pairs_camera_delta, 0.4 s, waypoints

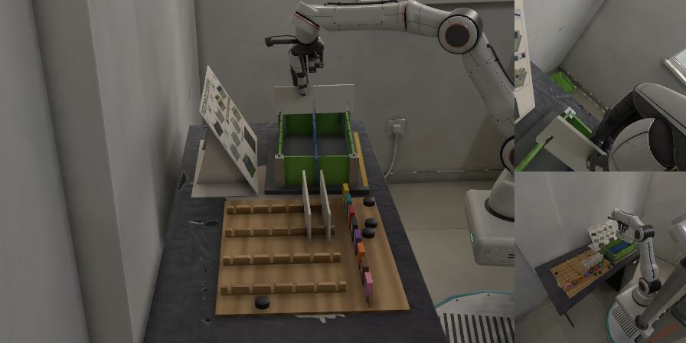R 139 -258 2185, 12 87 49, -7 -48 87, 0, tips 21 54 176, 33 76 177, 7 75 178, -15 61 79, -31 59 72. Base. Camera 941, -3 -90 -43

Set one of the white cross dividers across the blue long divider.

position x=+4 y=+2 z=+28 rotation rx=+1.3 ry=+4.0 rz=+1.4 grip=+1 thumb thumb_x=+3 thumb_y=+24 thumb_z=-9 index index_x=-2 index_y=-11 index_z=-4 middle middle_x=+0 middle_y=-12 middle_z=-6 ring ring_x=+0 ring_y=+1 ring_z=+0 little little_x=+1 little_y=+0 little_z=+0 | base forward=+0 left=+0 turn_left=+0.0
